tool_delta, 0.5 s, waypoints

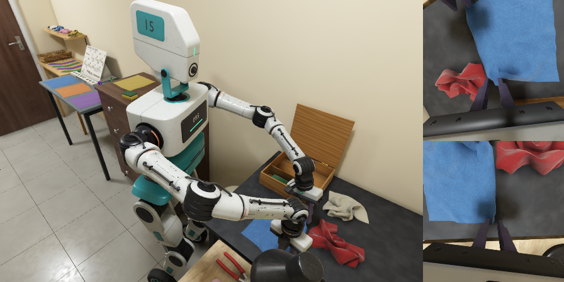R 264 842 456, 5 100 -5, 63 -7 -77, 25. L 388 841 631, 18 97 -17, -63 24 74, 25. Base. Camera 883, 0 58 82, 100 0 0

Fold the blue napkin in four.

R502491490502500499500 L499505490498499499500 B500500500
